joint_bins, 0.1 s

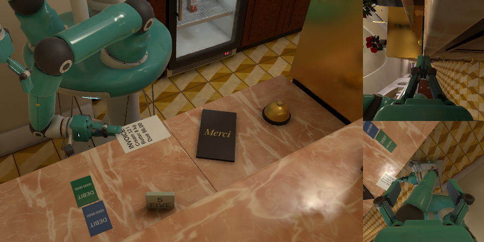R joints -35 45 62 -16 85 39, 504 44 258, 0 0 -100, 0 -100 0, 96. L joints -19 84 100 -59 108 98, 350 219 0, -17 99 1, 0 1 -100, 0. Torso joints 493. Camera 1018 578 785, -69 -16 -71, -25 97 2

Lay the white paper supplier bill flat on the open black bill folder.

128 128 128 128 128 128 255 127 126 130 129 128 128 0 128
